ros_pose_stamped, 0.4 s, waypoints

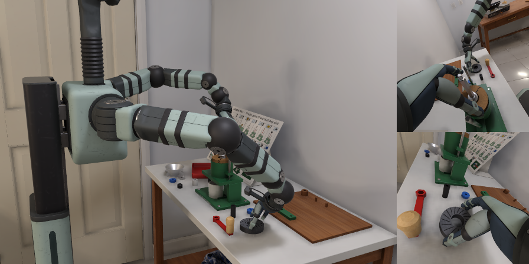R 494 -245 26, -36 29 -89, 64 77 -1, 80, tips 13 -7 104, 20 83 105, 5 87 105, -8 34 55. L 515 16 231, -42 -16 -89, -36 93 0, 81, tips 12 11 103, 20 -89 104, 5 -89 105, -8 -34 55. Base. Camera -131 -1227 609, 39 89 -24, 92 -40 0
right_pose: {position: {x: 0.4937, y: -0.2450, z: 0.0264}, orientation: {x: -0.330, y: -0.914, z: -0.077, w: 0.224}}
right_gripper: {position: 0.0797}
right_thumb: {thumb_x: 0.0125, thumb_y: -0.0074, thumb_z: 0.1038}
right_index: {index_x: 0.0202, index_y: 0.0829, index_z: 0.1054}
right_middle: {middle_x: 0.0050, middle_y: 0.0867, middle_z: 0.1050}
right_ring: {ring_x: -0.0082, ring_y: 0.0337, ring_z: 0.0553}
left_pose: {position: {x: 0.5146, y: 0.0164, z: 0.2310}, orientation: {x: 0.178, y: -0.957, z: 0.042, w: 0.227}}
left_gripper: {position: 0.0806}
left_thumb: {thumb_x: 0.0124, thumb_y: 0.0106, thumb_z: 0.1032}
left_index: {index_x: 0.0199, index_y: -0.0894, index_z: 0.1041}
left_middle: {middle_x: 0.0052, middle_y: -0.0892, middle_z: 0.1048}
left_ring: {ring_x: -0.0084, ring_y: -0.0336, ring_z: 0.0555}
base: {forward: 0.0000, left: 0.0000, turn_left: 0.000}

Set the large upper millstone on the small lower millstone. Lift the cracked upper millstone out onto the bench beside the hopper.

right_pose: {position: {x: 0.4940, y: -0.2443, z: 0.0191}, orientation: {x: -0.328, y: -0.914, z: -0.079, w: 0.225}}
right_gripper: {position: 0.0593}
right_thumb: {thumb_x: 0.0126, thumb_y: -0.0037, thumb_z: 0.1042}
right_index: {index_x: 0.0203, index_y: 0.0813, index_z: 0.1052}
right_middle: {middle_x: 0.0049, middle_y: 0.0789, middle_z: 0.1050}
right_ring: {ring_x: -0.0083, ring_y: 0.0336, ring_z: 0.0554}
left_pose: {position: {x: 0.5146, y: 0.0162, z: 0.1719}, orientation: {x: 0.178, y: -0.957, z: 0.042, w: 0.227}}
left_gripper: {position: 0.0713}
left_thumb: {thumb_x: 0.0125, thumb_y: 0.0014, thumb_z: 0.1044}
left_index: {index_x: 0.0199, index_y: -0.0804, index_z: 0.1050}
left_middle: {middle_x: 0.0052, middle_y: -0.0832, middle_z: 0.1048}
left_ring: {ring_x: -0.0083, ring_y: -0.0335, ring_z: 0.0550}
